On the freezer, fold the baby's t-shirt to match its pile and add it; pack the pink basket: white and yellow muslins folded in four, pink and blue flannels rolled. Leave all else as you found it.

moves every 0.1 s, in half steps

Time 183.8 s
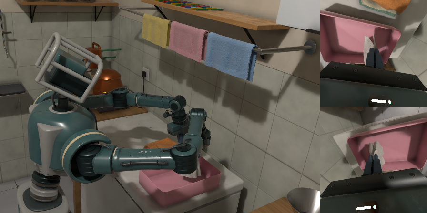C522 R554686561511598517417518448003e530637480 L540685585520598502584482552002e463644618

R474498481496500507500 L471498484496500507500
R474500481496500507500 L473500483496500507500
R473500483495500506500 L473500483495500506500
R470500480495500506500 L470500483496500507500
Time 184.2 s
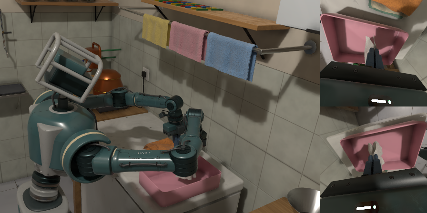C522 R548685558506599514416512447003e530637477 L534685581515599499584488552002e462645620

R468500479495500506500 L467500483496500507500
R467502478496500507500 L465502479496500507500
R465502476496500507500 L464502478495500509500
R465504476494500508500 L464502478495500509500
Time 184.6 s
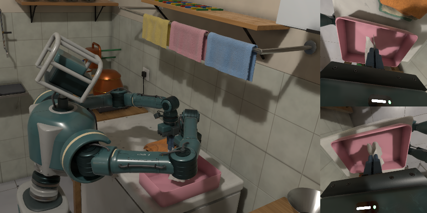C522 R541686553501599511416507447003e529638473 L526685576510599496585494553002e462646622

R467502478494500508500 L464504478496500507500
R465504479494502508500e498500493 L464504481496500507500e495502509
R467504478495500506500e496496483 L467504480495500509500e495500509
R468504479496500507500 L468504482495500509500
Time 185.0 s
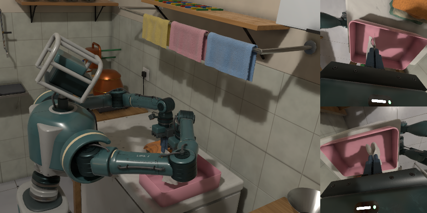C522 R534686549496600508415501447003e529637470 L519686572505600493585499553002e461647623

R471506481496500507500 L470506483496500507500
R477508484494500508500 L474506484496500507500
R480506486494500508500 L479506488496500507500
R485506490494500508500 L484506492496500507500
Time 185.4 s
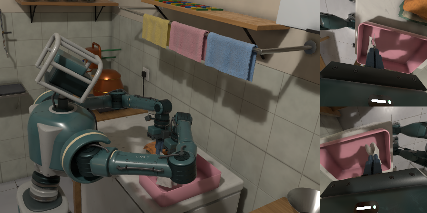C522 R528688545491599505415495447003e528638468 L513687568500599490585506553002e460649624

R489508494496500507500 L489508494495500509500
R495512496495500509500 L494512498495500509500
R500518497492500509500 L498516499495500509500
R502524501492500509500 L502524501494500511500
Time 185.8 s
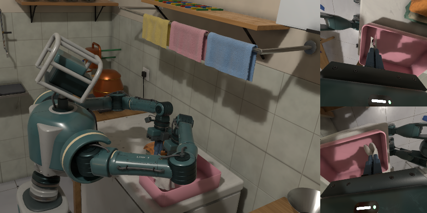C522 R526690544484599500416486447003e529639469 L511690567493599486584514552002e460652623

R503530503494500511500 L503530503493500512500
R504532501494500511500 L503532503494500511500
R506532502494500511500 L503532503494500511500
R509526505495500506500 L508528506495500506500
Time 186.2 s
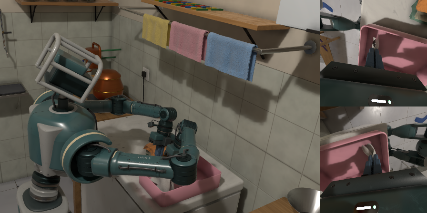C522 R527697544476597496418477448003e530643473 L512697567485597480583523551002e461656622

R512522507496500505500 L511524509496500505500
R517518511 L517518511499500504500
R523516513499500502500 L524516515
R529516516499500502500 L527516517499500502500
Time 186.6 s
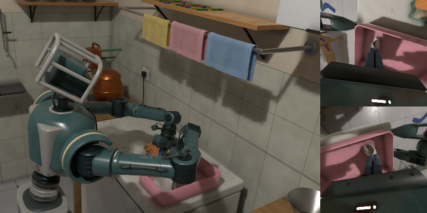C522 R531702547473596494418474448003e531645477 L516701570482596479582527551002e462658620

R529516519497500503500 L527518517499500502500
R526516516 L526518516499500502500
R524518515 L524518515
R523518513 L523518513
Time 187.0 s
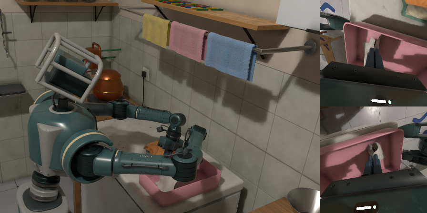C522 R536705550472596493419472449003e531647483 L522705573481596478582528550002e464659616

R523518513 L523520513
R523520513 L521520515
R523520513 L521520515
R520520514 L521520515
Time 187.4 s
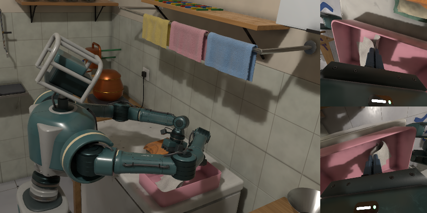C522 R541710553472596493419472449003e531649488 L527709577481596478582528550002e465659611

R521520512 L521520512
R521520512 L521522512
R523520513503500497500 L521522512503498497500
R520522514504500495500 L520520514504498495500
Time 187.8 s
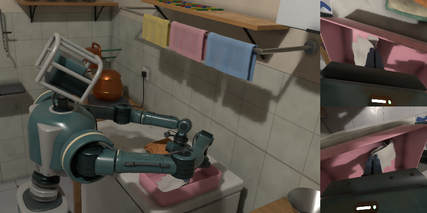C522 R546714556473596493419473448003e531651492 L531714579482596478582527551002e467660605

R520522514504502493500 L520520514505500494500
R521522512504500493500 L521522512505500494500
R521520512505500494500 L521522512504500493500
R520522514505500494500 L520522511504500493500
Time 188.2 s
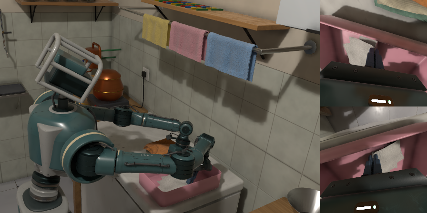C522 R551719559477597497417479448003e531653495 L536719582486597481583522552002e469660600

R518520512502500494500 L518522512505500494500
R511512506501500496500 L512514507
hold
hold
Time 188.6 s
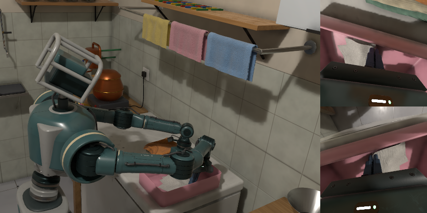C522 R553722561480598498417482447003e531654496 L538722584489598483583518552002e470660595

R500500500
R502500501500500500510 L500500500500500500510
R502500501500500500506 L500500500500500500507
R500498500500500500508 L502498501500500500508
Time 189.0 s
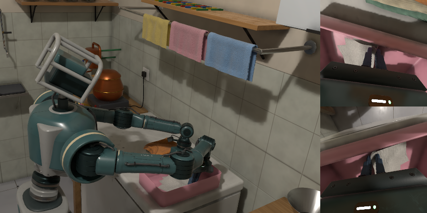C522 R553722561481598498417482448012e530654496 L538722584489598483583518552012e470660595

R500498500
hold
hold
R502498501500500500508 L500500500500500500508
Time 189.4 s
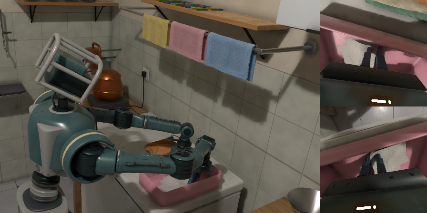C522 R553722561480598498417482448016e530654496 L538721584489598483583518552016e470660594

L502498501
R502496501 L502496501
R500482500 L502480501
R502464501 L502464501
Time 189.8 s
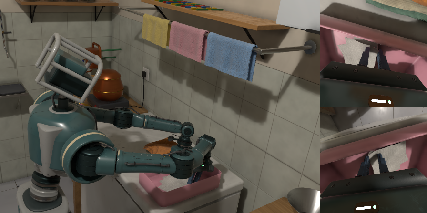C522 R554720561480598498417482448024e531653496 L539720584489598483583518552024e470659594

R502456501 L502456501
R500458500500500500504 L502458501500500500505
R498470499500494497500 L496466505501500496500
R494482498501488496500 L488474508502500488500e478498596
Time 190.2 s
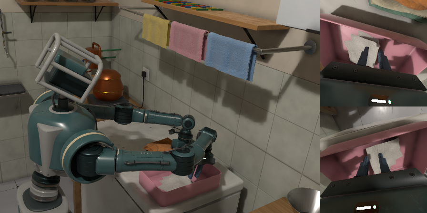C522 R554711561481598498417483446028e531649496 L539711584491598484584517552029e469656600

R493488496502486494500 L483478512502500488500
R491486495502484494503 L480474509502500488500
R489484491502480491500 L477466509504500483500
R486478491505476488500 L472456518505500478505
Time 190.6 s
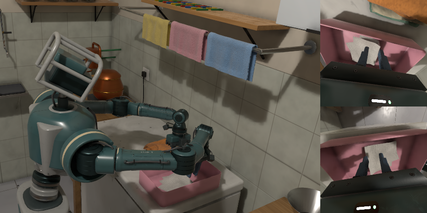C522 R552709560486599498423487437031e531647492 L535706586499599486585508552029e463655619

R484474492505472488500 L466452519503500477500
R484472492505472488505 L469450516505502475500
R485474490505472488500 L469450516505502475500e455480561
R486476491502470488500 L468454517505500478503
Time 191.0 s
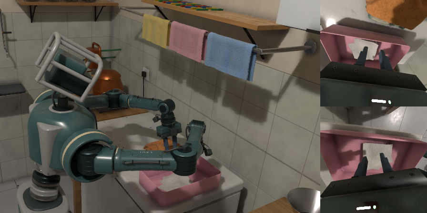C522 R548702558497600500439498421036e531643486 L528694591520597490584488552034e453652635

R484486494501470493500 L467466522498502483500
R484498500501470498500 L471480526493502489500
R484506500500470500500e500498497 L471488528491502492500
R483506499499468502500e500496497 L470488527491504492500
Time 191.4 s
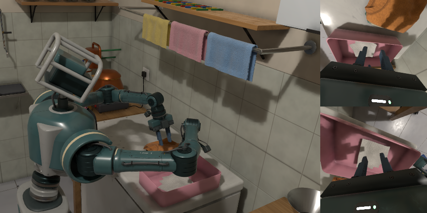C522 R545701557500600500456500410036e531642484 L522688596530595488583481552037e443652644

R483504499500468500500e500498497 L470486527489504491500
R483504502500470500500 L470486527489504491503
R484504500500470500500 L470488527491502492500
R484504500500468500503 L470486527491502492500
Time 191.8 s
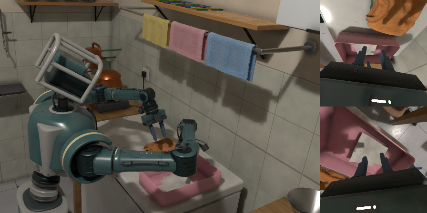C522 R541702557500600500482500402036e531642483 L514685602536591479583479551040e432654651

R483506499499468502500 L469486529491504492500
R483504502499470502500 L470486527492504491500
R483504502502470501500 L470486527490502490500
R483504499502468501500 L470486527489502491503
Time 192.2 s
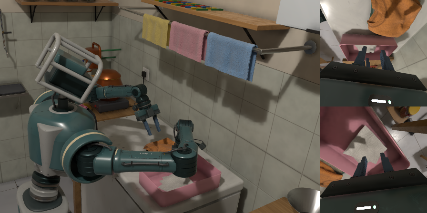C522 R537703557500600500506500400039e531643483 L507682609542586472582476551040e420656657

R483504499500468500500 L469486529491504492500e444498518
R484504500500470500500 L471486528491504492504e446496515
R484504500500470500500 L471486528491502492500e446502512
R486504499500470500500 L471486526491502492500e448506509
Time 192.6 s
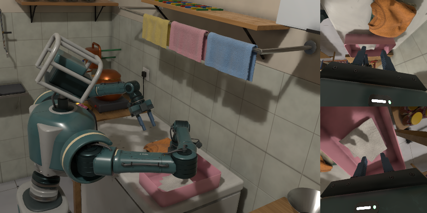C522 R534704557500600500530500404039e531644483 L500679615547581465582475551044e408656660

R487508500500468500500 L480492518492502494500
R489510501500466500500 L492496509494502495500
R487510503500468500500 L499498504
R487510503500468500500 L497500503497502497500
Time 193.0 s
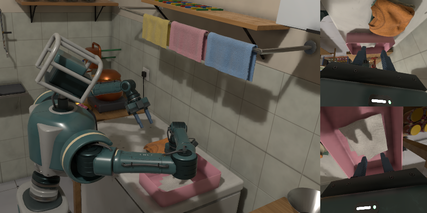C522 R531706557500600500552500415039e531645483 L498677618550578461582474551044e402657661

R487510503500466500500 L497500503494502498500
R487510503499466502500 L496500505
R489510504499468502500 L498498506497502497500
R489510501500468500500 L497498503495502496500
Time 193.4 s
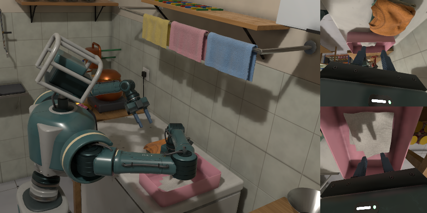C522 R528708558500600500572500431039e531646484 L497677618550575458582474551044e400658661

R489510501500466500500 L497498503
R489510501500466500500e500500503 L497500503496500499500
R487510503500466500500e500496503 L499500504494502498500
R489510504500468500500 L498500506495502496500
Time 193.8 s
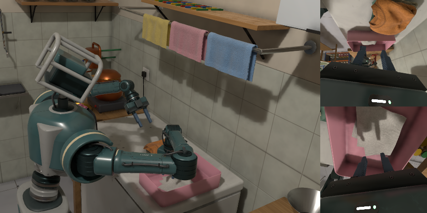C522 R525710558500600500588500452039e531646485 L497677619551573455582474551044e398659661

R489510504500468500500 L496498505497502497500
R489510501500468500500 L497498503497502497500
R489510501500468500500 L499498504497500497500
R487510503500466500500 L498498506494500498500
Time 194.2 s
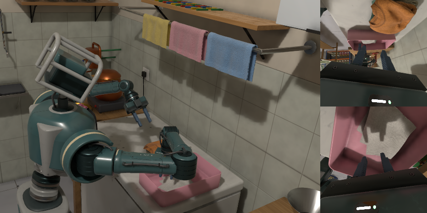C522 R523712559500600500597500475039e531647485 L496677620552571452582474551044e397659661

R487510503500466500500 L496498505494502498500
R489508501500470500500 L496500505497502497500
R494506501500482500500
hold
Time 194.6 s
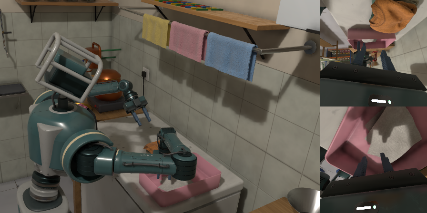C522 R521714559500600500600500496039e531648486 L495677621553568450582474551044e395660661

R500500500
hold
R500502500500500500500
R500512500500494500500
R499524502499490502500
